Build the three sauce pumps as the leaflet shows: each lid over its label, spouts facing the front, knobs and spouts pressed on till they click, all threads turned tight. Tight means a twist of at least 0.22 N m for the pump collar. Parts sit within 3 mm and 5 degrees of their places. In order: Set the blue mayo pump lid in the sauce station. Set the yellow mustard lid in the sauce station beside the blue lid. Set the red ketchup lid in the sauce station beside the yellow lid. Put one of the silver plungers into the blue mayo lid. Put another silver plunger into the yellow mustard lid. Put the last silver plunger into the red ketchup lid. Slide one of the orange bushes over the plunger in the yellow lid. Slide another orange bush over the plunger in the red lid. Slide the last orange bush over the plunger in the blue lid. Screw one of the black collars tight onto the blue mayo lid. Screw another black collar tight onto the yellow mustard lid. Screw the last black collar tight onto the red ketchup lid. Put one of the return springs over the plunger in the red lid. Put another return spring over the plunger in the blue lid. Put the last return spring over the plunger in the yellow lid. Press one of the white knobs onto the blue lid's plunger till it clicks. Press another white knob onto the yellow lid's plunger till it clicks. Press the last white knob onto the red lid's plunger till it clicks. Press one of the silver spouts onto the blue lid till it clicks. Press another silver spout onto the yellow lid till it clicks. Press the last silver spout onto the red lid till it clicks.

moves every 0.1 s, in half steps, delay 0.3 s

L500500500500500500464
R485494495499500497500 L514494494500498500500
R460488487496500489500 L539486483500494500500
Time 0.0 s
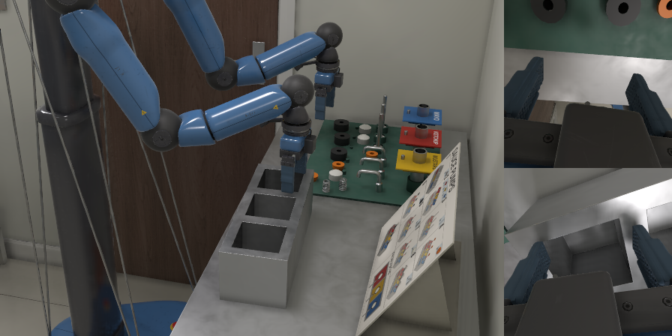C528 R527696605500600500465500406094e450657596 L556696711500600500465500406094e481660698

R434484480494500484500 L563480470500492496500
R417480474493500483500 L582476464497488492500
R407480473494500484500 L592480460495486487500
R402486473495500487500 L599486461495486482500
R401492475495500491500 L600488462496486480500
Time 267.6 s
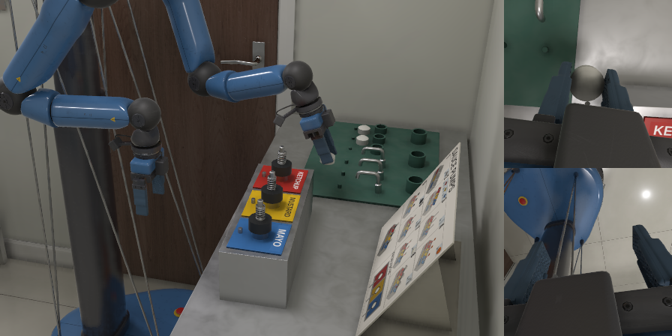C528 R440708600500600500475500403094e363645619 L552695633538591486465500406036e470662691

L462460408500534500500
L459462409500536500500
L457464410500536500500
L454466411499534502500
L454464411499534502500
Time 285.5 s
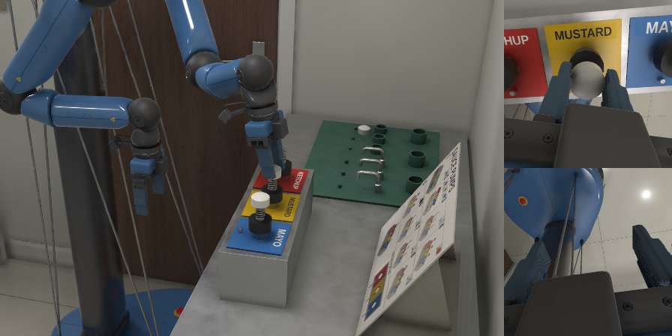C528 R440708600500600500475500403094e363645619 L514675578518598491454500411040e472643653

L536488559497498496500
L548516581496496494500
L551532589498496495500
L550538590498496495500
L548540590498496495500
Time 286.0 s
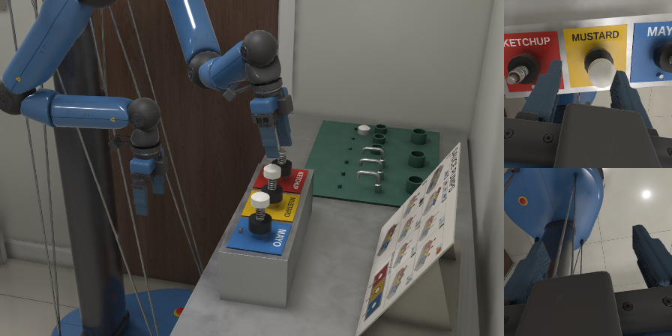C528 R440708600500600500475500403094e363645619 L518665585521597489454500411056e474644655

L546540589498496495500
L545538591498496495500
L544536592500496496500
L544532594500496496500
L543528596499496497500
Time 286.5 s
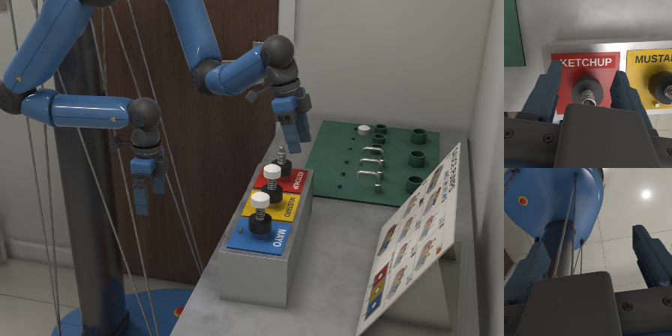C528 R440708600500600500475500403094e363645619 L532675610526596488458500409056e474655674

L540526597501496498500
L539526599501496498500
L539524599501496498500
L539520599501496498500
L539520599501496498500
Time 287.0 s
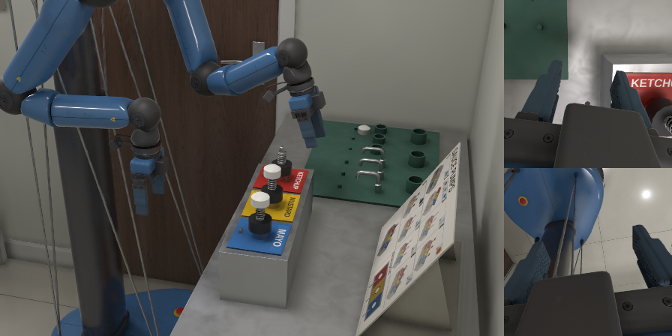C528 R440708600500600500475500403094e363645619 L543683633529595487461500408056e471662690

L539522599500496500500
L541522600499494497500
L541522600
L539520599501496498500
L539520599502494496500
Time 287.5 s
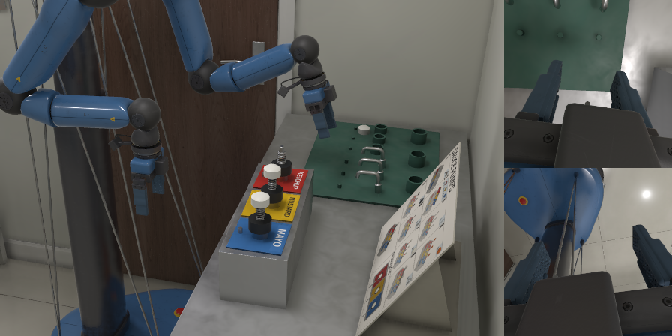C528 R440708600500600500475500403094e363645619 L555689663530595488464500407056e469664700

L539520599500496496500
L539518599499496497500
L539518599499496497500
L539518599500496496500
L538516600500496496500
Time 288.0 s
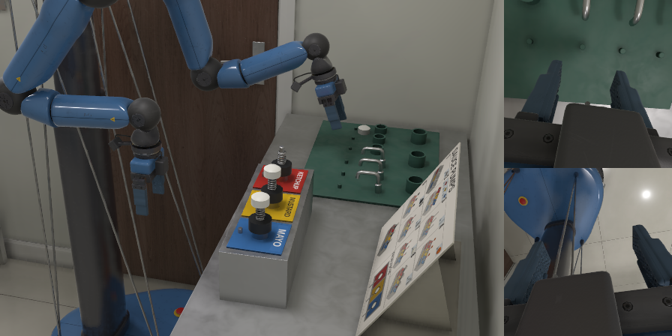C528 R440708600500600500475500403094e363645619 L565695688533594489468500405056e471664707

L538516600500496496500
L541520600502496496500
L541522595502494496500
L543530591
L542540583499496497500
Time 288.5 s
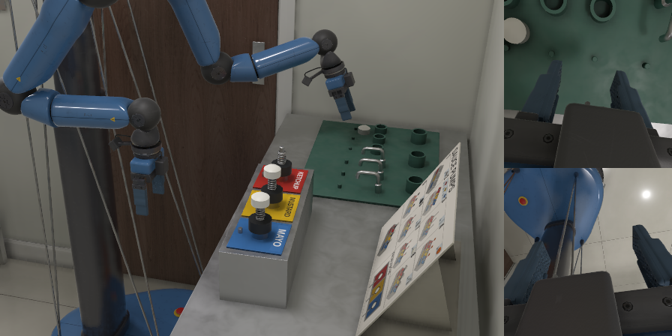C528 R440708600500600500475500403094e363645619 L577701719536592489471500404056e478662714

L538542556
L527538526
L514522509
hold
hold
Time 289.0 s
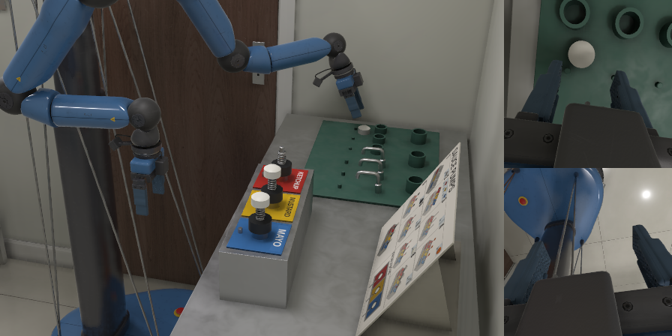C528 R440708600500600500475500403094e363645619 L588710742539592489474500403056e489656723

hold
hold
hold
L512524494
L520548492499500497500
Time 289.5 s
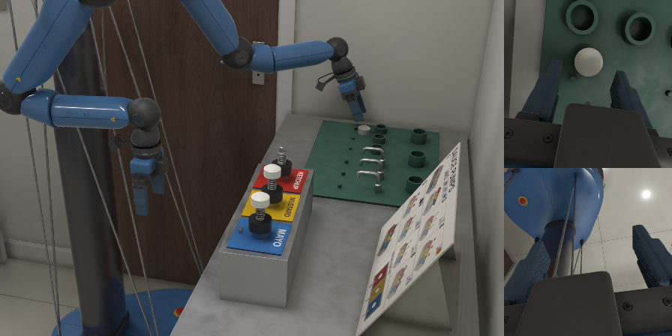C528 R440708600500600500475500403094e363645619 L590713743539592490474500403056e491654724

L520550492
L516538494500500500460
L510522498500500500460
L504510500500500500460
hold
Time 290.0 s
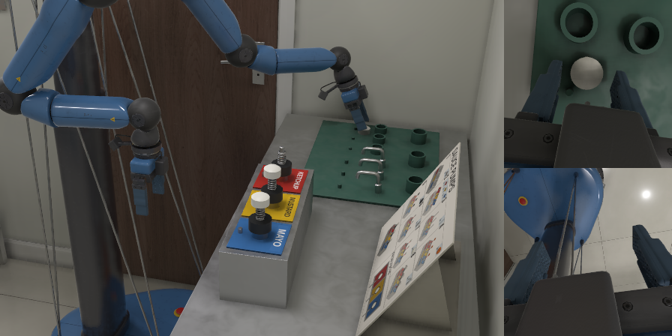C528 R440708600500600500475500403094e363645619 L593721741540591489475500403056e495652724

L500498500500500500460
L500498500501500498461
hold
hold
hold
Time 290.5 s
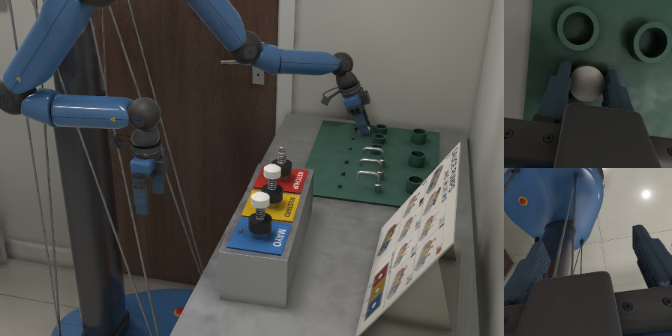C528 R440708600500600500475500403094e363645619 L595724741539591489474500403037e497650725

L498484499
L498466495499500502500
L490450480
L480440464
L467444440500502500500
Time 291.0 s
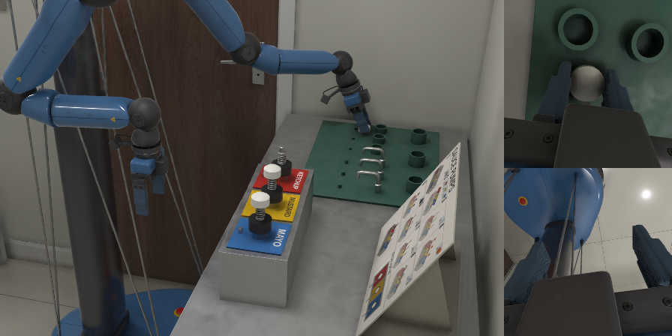C528 R440708600500600500475500403094e363645619 L594722741540591490475500403037e496651724

L457450419498504499500
L450460410500506500500
L449468407
L452470406499504502500
L452470406497506501500
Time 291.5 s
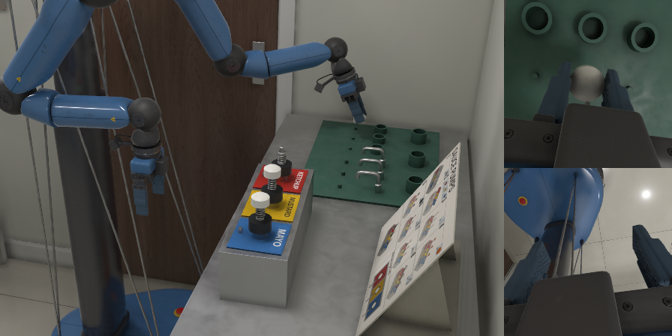C528 R440708600500600500475500403094e363645619 L586707726540591489473500404037e486658718

L449470407498506499500
L449468407500504500500
L449466407499504502500
L449464407497506501500
L450464405498506499500
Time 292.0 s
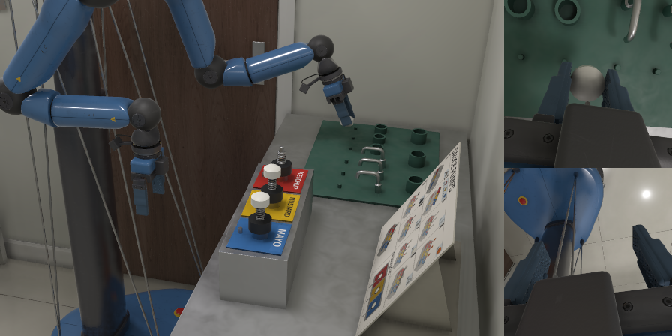C528 R440708600500600500475500403094e363645619 L573699700539591487469500405037e473663710

L451464408500506500500
L451464408500506500500
L451466408
L451464408497504501500
L451462408497506501500
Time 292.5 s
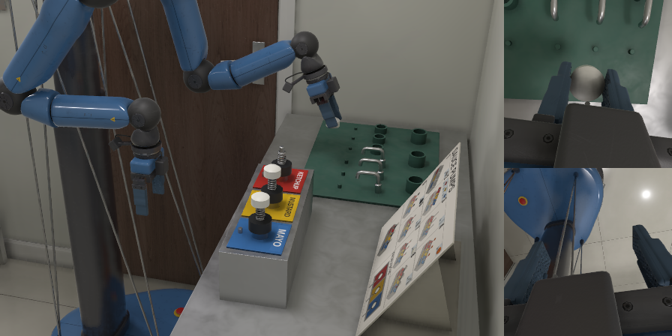C528 R440708600500600500475500403094e363645619 L559689675539591486464500407037e465665705

L453462409500506500500
L453460409500506500500
L452458410
L452458410497504501500
L451456412500506500500
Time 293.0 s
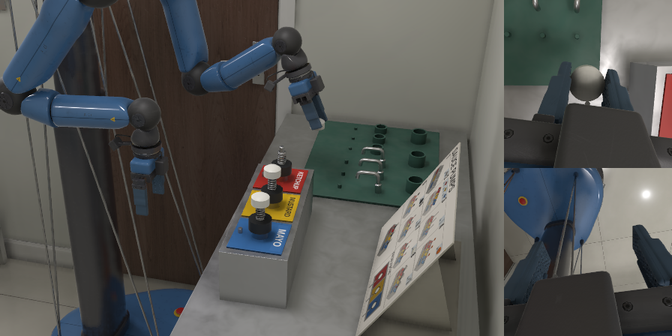C528 R440708600500600500475500403094e363645619 L547679652539591484461500408037e464665699

L451456412500506500500
L451458412499504502500
L451464412499504502500
L456482421501504503500
L462504435499504502500
